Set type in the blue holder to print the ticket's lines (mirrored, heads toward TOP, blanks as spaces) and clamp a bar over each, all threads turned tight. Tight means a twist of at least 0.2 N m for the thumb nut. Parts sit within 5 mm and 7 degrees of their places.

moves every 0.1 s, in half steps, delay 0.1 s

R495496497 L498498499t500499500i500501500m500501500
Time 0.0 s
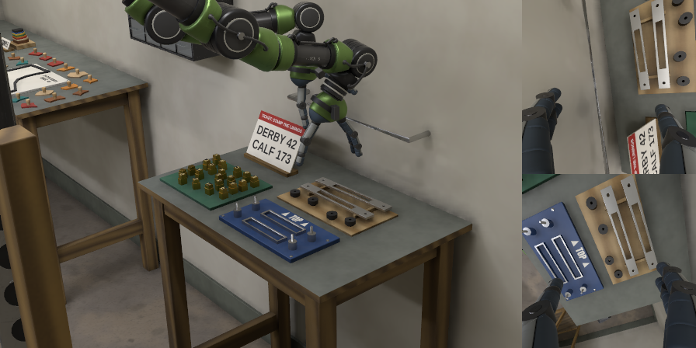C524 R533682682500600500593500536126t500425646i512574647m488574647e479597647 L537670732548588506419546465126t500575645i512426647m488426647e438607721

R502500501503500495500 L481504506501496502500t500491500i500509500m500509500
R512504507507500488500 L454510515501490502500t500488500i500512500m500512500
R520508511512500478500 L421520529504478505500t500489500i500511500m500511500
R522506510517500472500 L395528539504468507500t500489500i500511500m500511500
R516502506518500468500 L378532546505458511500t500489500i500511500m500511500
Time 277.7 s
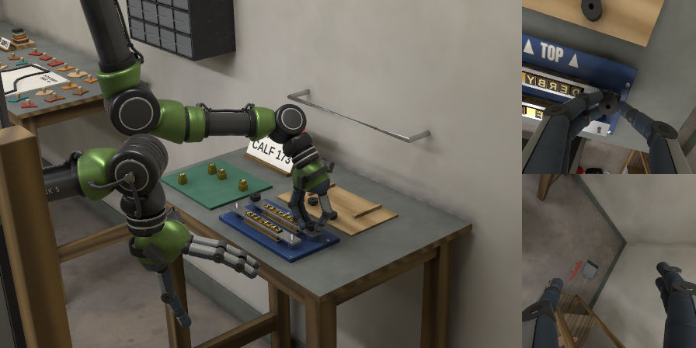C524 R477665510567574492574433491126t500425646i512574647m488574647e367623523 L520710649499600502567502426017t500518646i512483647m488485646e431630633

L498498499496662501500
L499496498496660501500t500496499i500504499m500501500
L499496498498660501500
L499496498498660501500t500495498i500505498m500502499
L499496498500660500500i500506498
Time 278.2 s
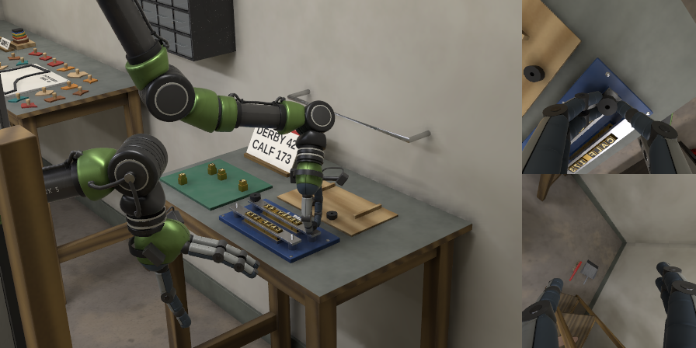C524 R477665510567574492574433491126t500425646i512574647m488574647e367623523 L520710649501600501466501406017t500518646i512482647m488484647e448625639

L499496496503658497500
L499496496503658497500t500493498i500506498m500504499
L501496496502658501500t500491497i500508497m500505498
L501496496502660506500t500490497i500509497m500506498
L501496496502660506500t500491497
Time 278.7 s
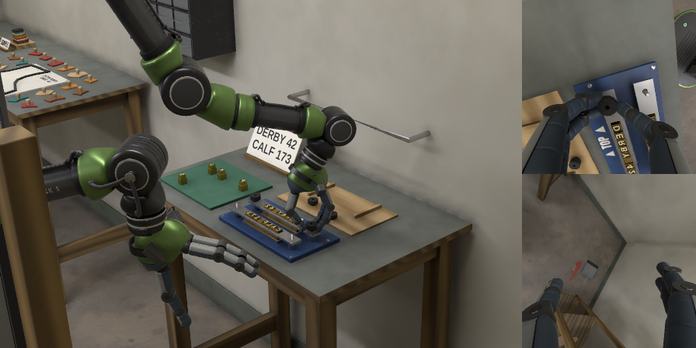C524 R477665510567574492574433492126t500425646i512574647m488574647e367623523 L520710650503600500401503485017t500517645i512483647m488484646e456622636

L500496494501662504500i500508497
L500496494502662501500
L498496494502662499500
L498498494502662499500t500491497i500505498m500504499
L498498494502662499500m500503499
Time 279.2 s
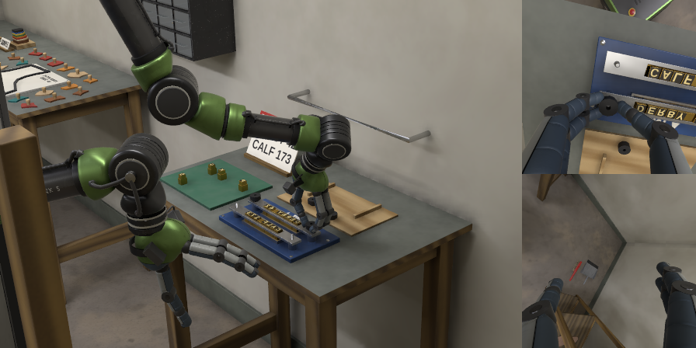C524 R477665510567574492574433492126t500425646i512574647m488574647e367623523 L520710650500600498439501580016t500518646i512484646m488485646e449625630

L496498495503662497500
L496498493501662498500t500490497
L496498493501662496500m500503499
L496498495501654496500t500494498i500502499m500501499
L496496495501640496500t500499500i500499500m500499500
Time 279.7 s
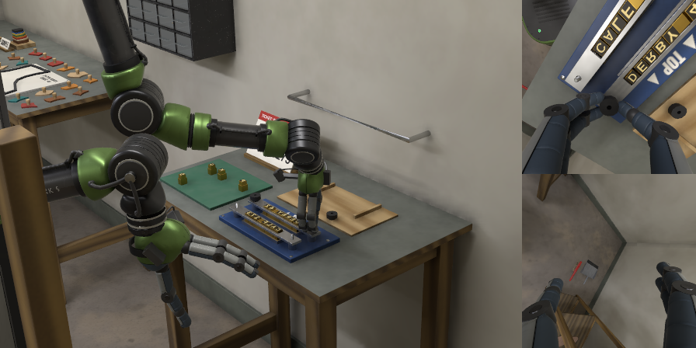C524 R477665510567574492574433491126t500425646i512574647m488574647e367623523 L521710649498600499552503586017t500520646i512485646m488486646e428631629

L497498497500624494500t500501499i500498500m500498500
L499498498500594494500t500501499i500496500m500496500
L502498499500558494500t500501499i500495500m500495500
L504496499500528494500t500504500i500493501m500492501
L502496499t500504500i500494501
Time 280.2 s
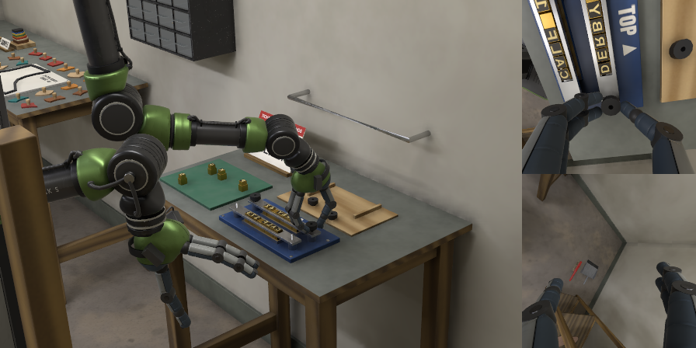C524 R476665510567574492574433491126t500425646i512574647m488574647e367623523 L520710649498600500594501533025t500524646i512481646m488482646e422631629

Lt500502500m500495501
hold
Lt500499500
L498498499500480500500m500499500
L498498499500448500500
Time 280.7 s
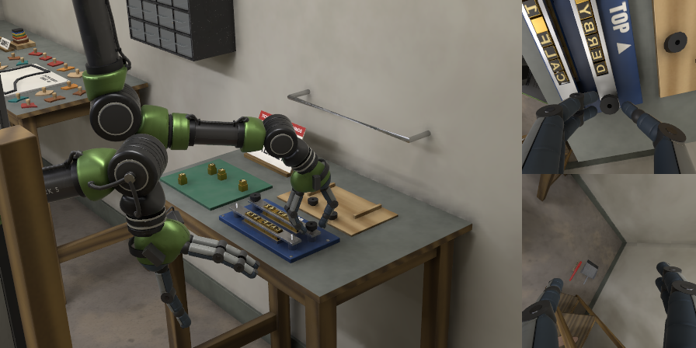C524 R477665510567574492574433491126t500425646i512574647m488574647e367623523 L520710649500600500595500531033t500526646i512476647m488476647e422631629

L498496499500416500500
L498496501500386500500
L501496502502366499500
L502498501502352499500
L503496503504344499500
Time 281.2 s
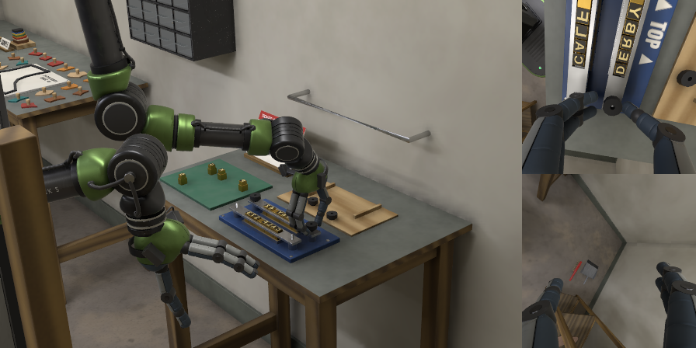C524 R476665510567574492574433491126t500425646i512574647m488574647e367623523 L520710649499600499565502576033t500526646i512476647m488476647e426631629

L502496501504340499500
L501496502504338499500
L498496501502338501500
L498496501501338502500
L496496501501340502500
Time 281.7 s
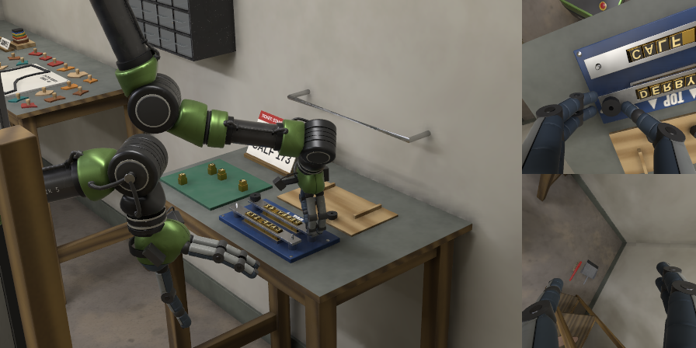C524 R477665510567574492574433491126t500425646i512574647m488574647e367623523 L520710649501600499465501594033t500526646i512476647m488476647e444627629

L496496501499340502500
L496496501497340497500
L496496501498340492500
L496498499497340497500
L496498499497342505500
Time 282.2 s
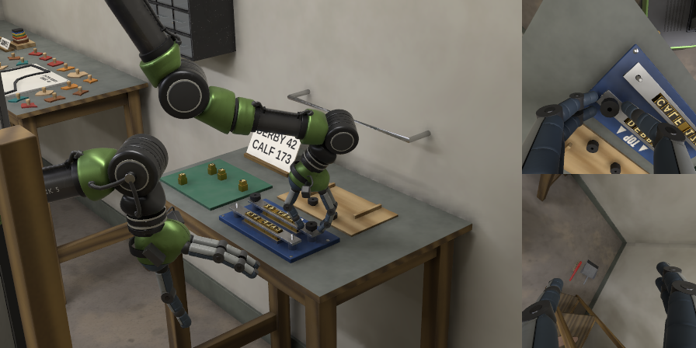C524 R477665510567574492574433491126t500425646i512574647m488574647e367623523 L521710649504600501400504502033t500526646i512476647m488476647e456623635

L496498501494342508500
L498498501494340508500
L498498499495340504500
L498498499496338501500
L495496497498338501500
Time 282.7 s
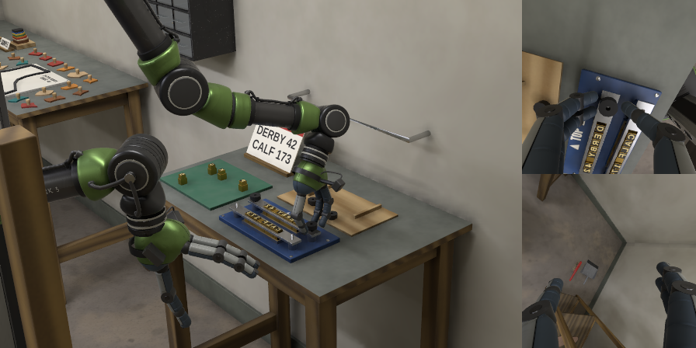C524 R477665510567574492574433491126t500425646i512574647m488574647e367623523 L521710649501600501442501419033t500526646i512476647m488476647e453623639

L495496497498338501500
L497496497498340499500
L498496499498340499500
L498498499499340498500
L498498499499340498500t500496500i500504500m500503500
